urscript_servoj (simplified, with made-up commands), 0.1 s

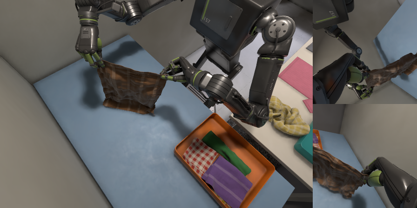R joints 61 23 -21 81 64 -88 -10, 601 -143 308, 3 24 -97, 74 64 18, 0, tips 14 43 125, 25 48 125, 6 51 126, -10 43 56, -22 42 51. L joints 39 31 -21 116 96 -78 -109, 438 44 300, 62 -66 -43, 76 65 9, 0, tips 16 -42 125, 25 -50 126, 7 -47 125, -10 -43 56, -22 -42 51. Torso joints 439. Base. Camera 745 315 830, -34 -32 -88, -76 65 5
right: servoj([1.0705, 0.4036, -0.3702, 1.4077, 1.1113, -1.5323, -0.1671])
right: rq_move(255)
right: set_thumb([0.014, 0.043, 0.125])
right: set_index([0.025, 0.048, 0.125])
right: set_middle([0.006, 0.051, 0.126])
right: set_ring([-0.010, 0.043, 0.056])
right: set_little([-0.022, 0.042, 0.051])
left: servoj([0.6785, 0.5422, -0.3727, 2.0274, 1.6780, -1.3541, -1.9078])
left: rq_move(255)
left: set_thumb([0.016, -0.042, 0.125])
left: set_index([0.025, -0.050, 0.126])
left: set_middle([0.007, -0.047, 0.125])
left: set_ring([-0.010, -0.043, 0.056])
left: set_little([-0.022, -0.042, 0.051])
set_torso([0.439])
set_base([0.000, 0.000, 0.0000])

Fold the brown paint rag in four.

right: servoj([1.0269, 0.4318, -0.3540, 1.4499, 1.1310, -1.5412, -0.1730])
right: set_thumb([0.019, 0.070, 0.112])
right: set_index([0.019, 0.035, 0.119])
right: set_middle([0.005, 0.036, 0.118])
right: set_little([-0.021, 0.042, 0.051])
left: servoj([0.6420, 0.5419, -0.3913, 2.0762, 1.6383, -1.3311, -1.8956])
left: set_thumb([0.018, -0.069, 0.112])
left: set_index([0.020, -0.037, 0.120])
left: set_middle([0.004, -0.035, 0.118])
left: set_little([-0.021, -0.042, 0.051])
set_base([0.000, 0.000, 0.0001])
